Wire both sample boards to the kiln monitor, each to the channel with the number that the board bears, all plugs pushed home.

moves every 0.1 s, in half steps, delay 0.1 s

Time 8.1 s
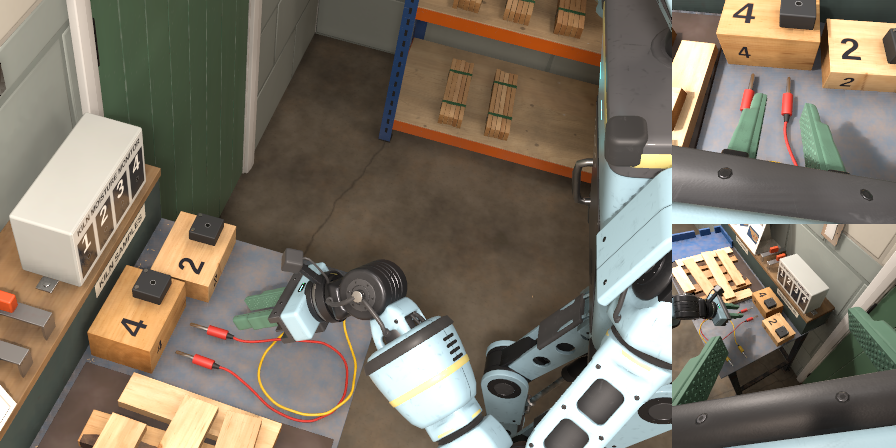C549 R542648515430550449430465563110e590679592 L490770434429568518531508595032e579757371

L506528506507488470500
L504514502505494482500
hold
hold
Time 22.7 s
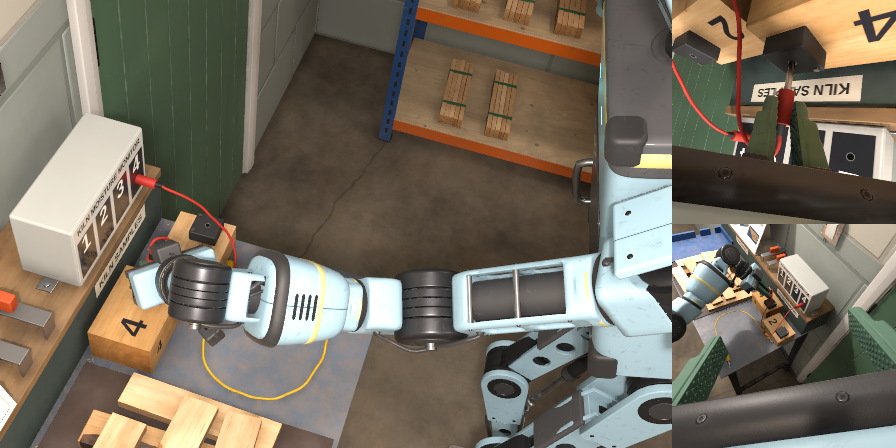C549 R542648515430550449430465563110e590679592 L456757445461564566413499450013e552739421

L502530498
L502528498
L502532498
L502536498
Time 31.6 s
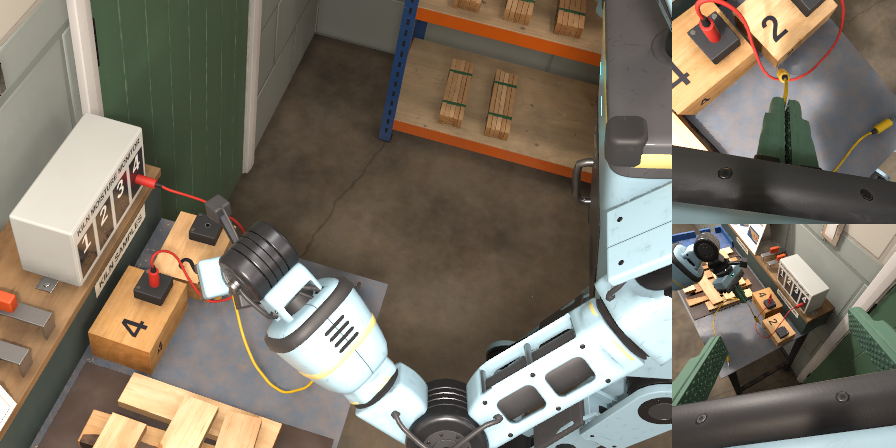C549 R542648515430550449430465563110e590679592 L485750436482585549594500535002e554743379

hold
hold
hold
hold
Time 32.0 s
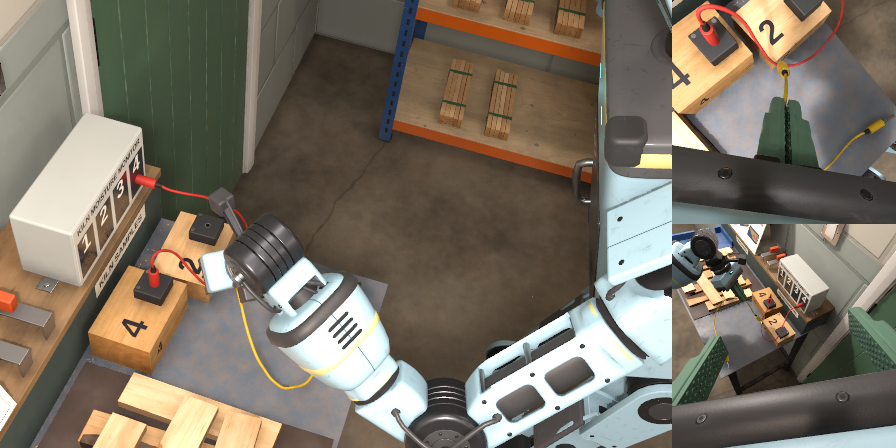C549 R542648515430550449430465563110e590679592 L485749436481585550593500536002e554743379

hold
hold
hold
L512504503
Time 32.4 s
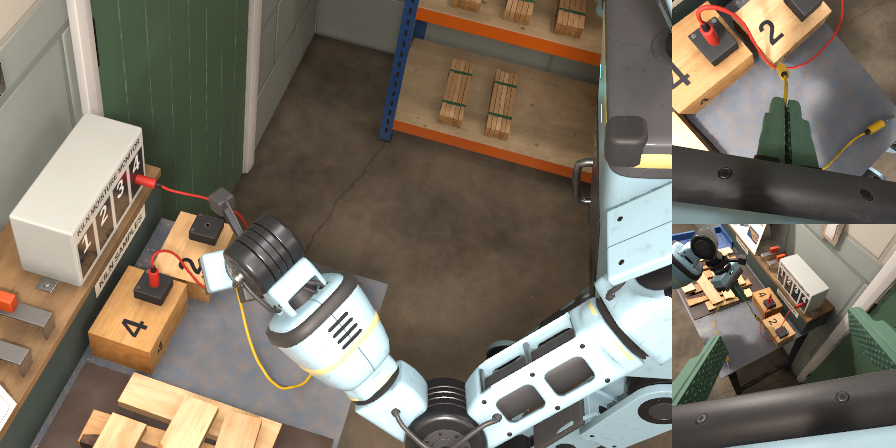C549 R542648515430550449430465563110e590679592 L485749436481585550593500535002e554743379

L524508501
L538518496500498500500
L547530490500496500500
L549544484500496500500
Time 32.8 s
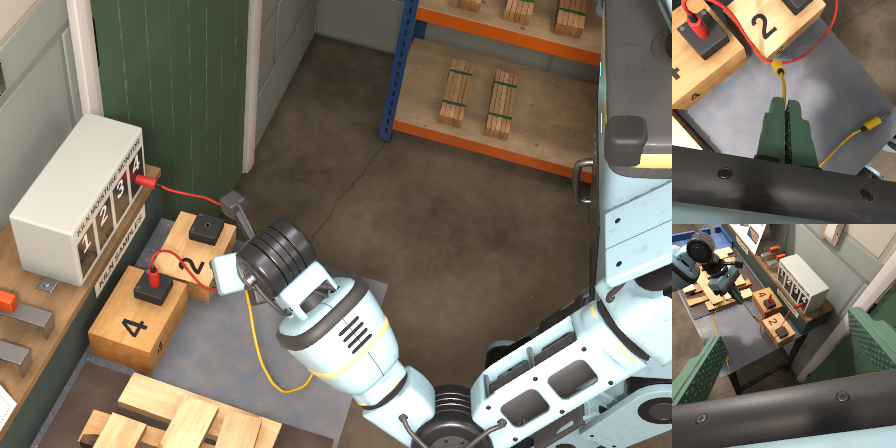C549 R542648515430550449430465563110e590679592 L491751436481585549593500537002e560747376

L543552478502496500500
L535558474
L527560471502496500500
L523566471e555524481
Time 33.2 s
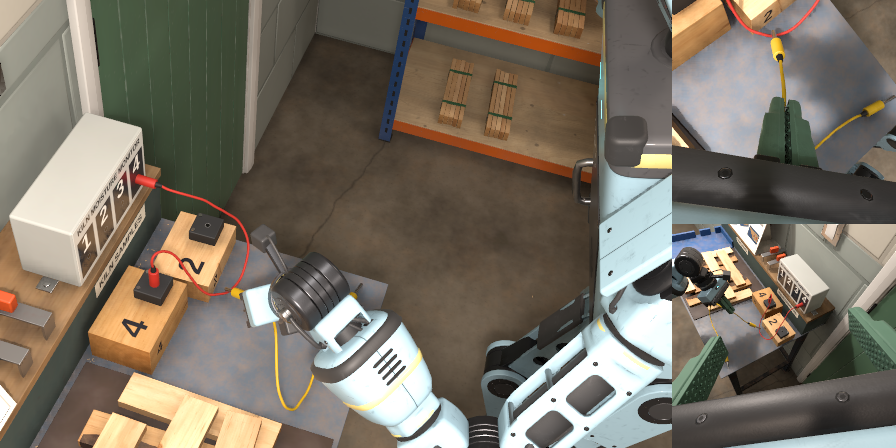C549 R542648515430550449430465563110e590679592 L500763431479584550592500539002e572754370

L517566471500496500500
L513562475
L509556478500498500500
L507546486500498500500
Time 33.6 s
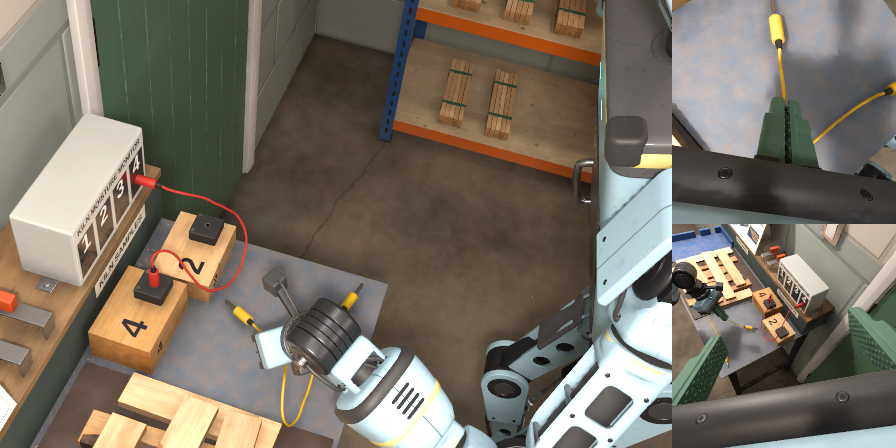C549 R542648515430550449430465563110e590679592 L504777425478584549591500541002e582757367

L504538490
L502528492
L502522494
hold
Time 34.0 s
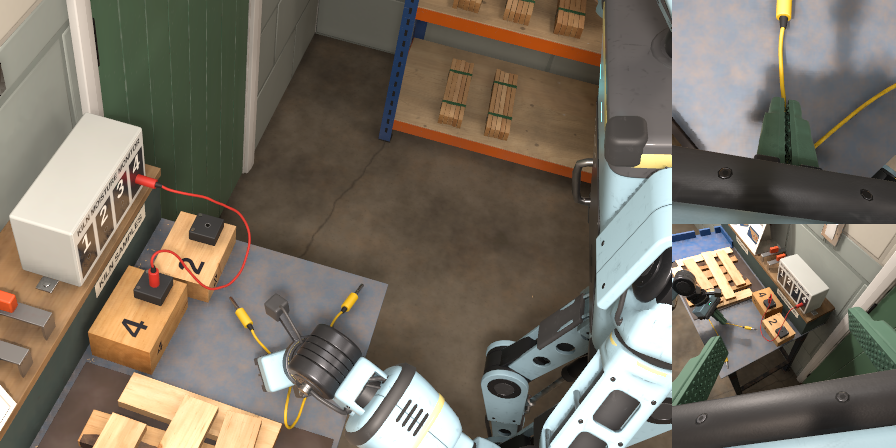C549 R542648515430550449430465563110e590679592 L504784423478584549591500542002e585758366

hold
hold
hold
L500500500
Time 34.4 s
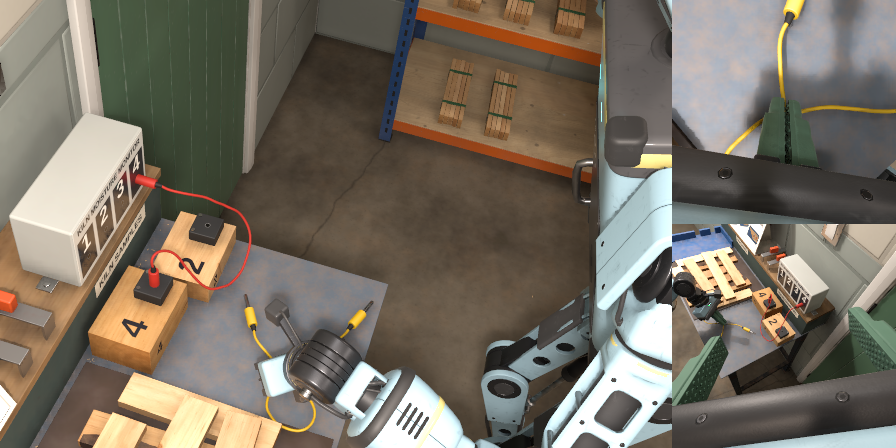C549 R542648515430550449430465563110e590679592 L504785423478584549591500542002e585758366

hold
L500500500500500500530
hold
hold
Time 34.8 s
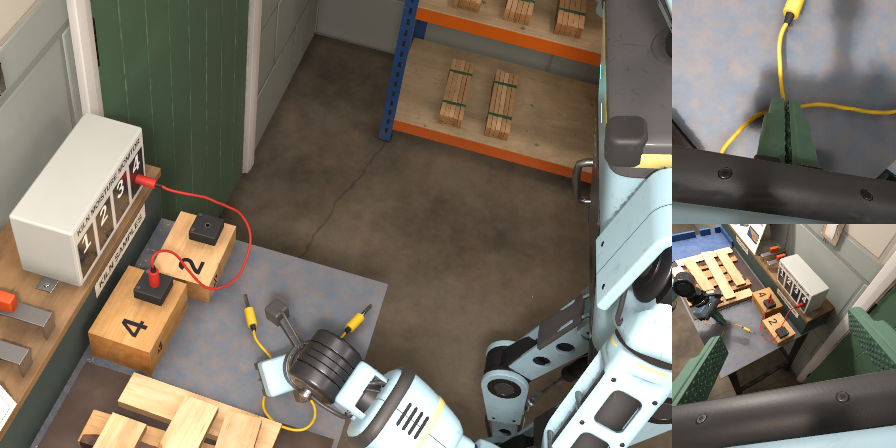C549 R542648515430550449430465563110e590679592 L504785423478584549591500542014e585758366

hold
hold
hold
L500496502502500500500
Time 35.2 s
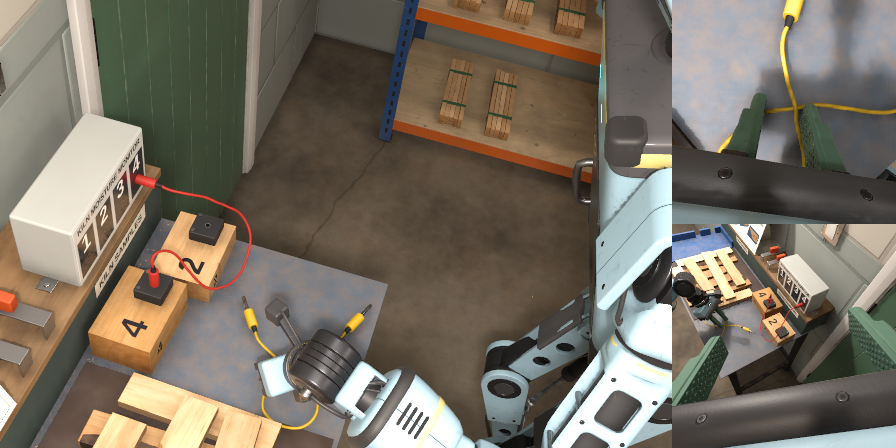C549 R542648515430550449430465563110e590679592 L504785423478584549591500542032e585758366

L498480504504500502500
L491466514506500504500
L476456535510500504500
L466458552514500505500
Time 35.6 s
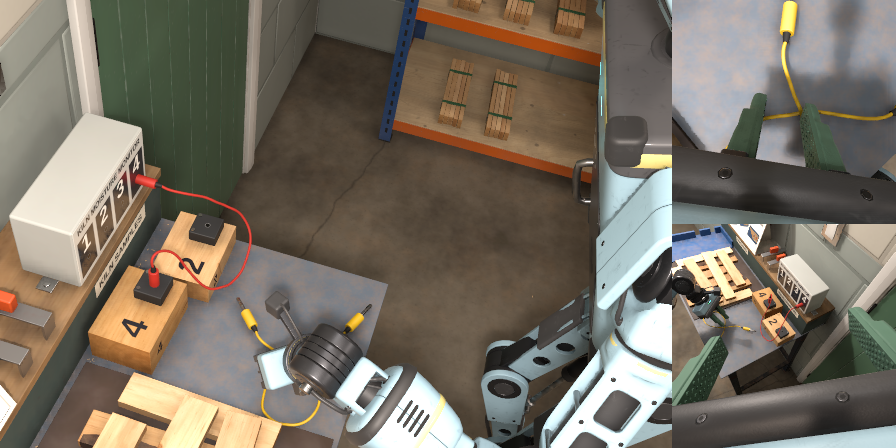C549 R542648514430550449430465563110e590679592 L502778426476581553591500542032e583758367

L468474551510500504500
L478490535506500502500
L489496516
hold
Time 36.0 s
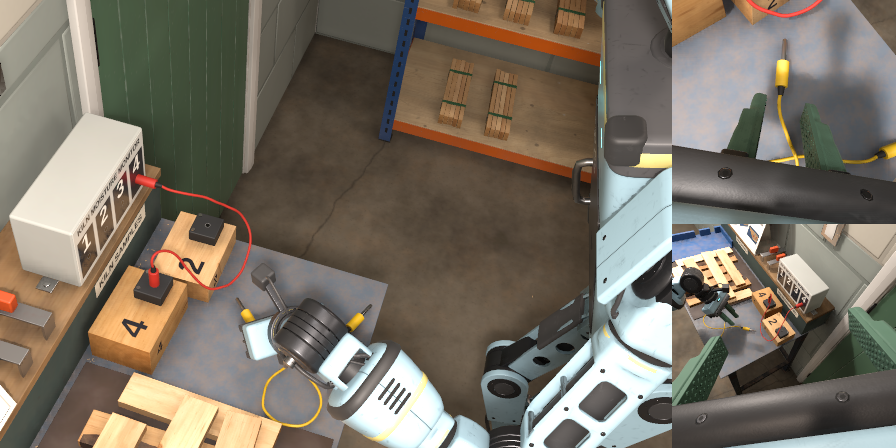C549 R542648515430550449430465563110e590679592 L497775434474578557591499542032e578758373

L500500500
hold
L498502504500498500500
L493514516500494500500e503508520
L489524526500492500500e503512530
